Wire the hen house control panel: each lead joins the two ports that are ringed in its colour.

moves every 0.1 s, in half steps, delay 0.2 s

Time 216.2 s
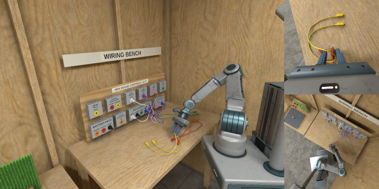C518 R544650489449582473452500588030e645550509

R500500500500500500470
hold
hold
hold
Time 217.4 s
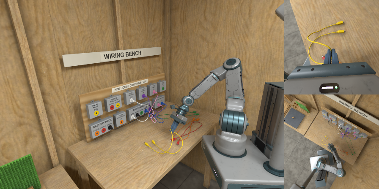C518 R537639481451584478459500591002e629530498

R428490425504526484500e351426385
R432490428504526484500e379452398
R432490428502526485500e400472414
R429494425502526485500e410490436
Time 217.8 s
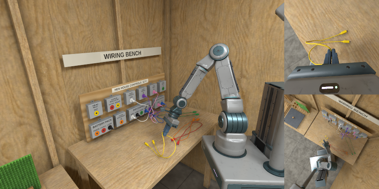C518 R522637466458590489475500597002e598513476

R427498422502528483500e412506452
R427504422502530483500e408516463
R428510421500530484500e407522468
R431514423498528484500e405532475
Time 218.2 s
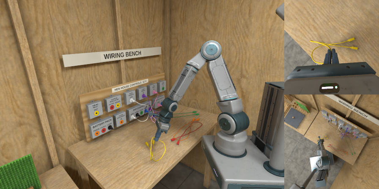C518 R508636451468595498494500600002e580513465

R431518425498528482500
R434522428498528482500
R437526429496528483500
R439528431494528485500
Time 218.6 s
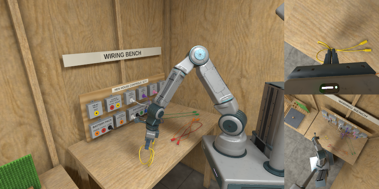C518 R495639436480598503514500599002e561521461

R440530433494528485500
R440532435494528485500
R443534436494526485500
R451542446495520489500e436566477
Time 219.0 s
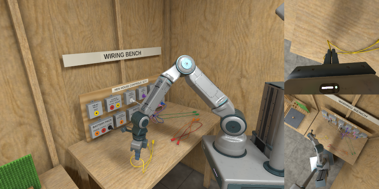C518 R482645422492600503533500594002e544533455

R463550460496514493500e448560482
R475550475e462548487
R486542485498504500538
R494526493
